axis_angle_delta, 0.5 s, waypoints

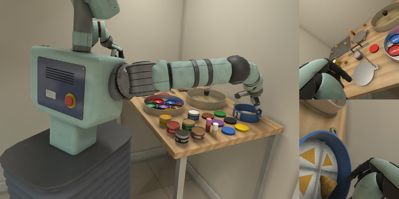R 652 -539 51, 8 -40 -91, 98 21 0, 28, tips 13 11 105, 13 67 105, 6 36 62. L 432 151 218, 0 -1 -100, -99 17 0, 28, tips 13 -12 104, 13 -67 106, 6 -37 62. Base. Camera -483 -605 503, 79 48 -38, 53 -85 3

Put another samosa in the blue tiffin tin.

right position: -2.8 0.1 7.6; rotation: 0.03 0.04 1.00 7.3; gripper: 2.8; thumb: 0.0 0.0 0.0; index: 0.0 0.1 0.0; middle: 0.0 0.0 0.0
left position: -0.1 0.0 0.0; gripper: 2.8; thumb: 0.0 0.0 0.0; index: 0.0 0.0 0.0; middle: 0.0 0.0 0.0
base: 0.0 0.0 0.0
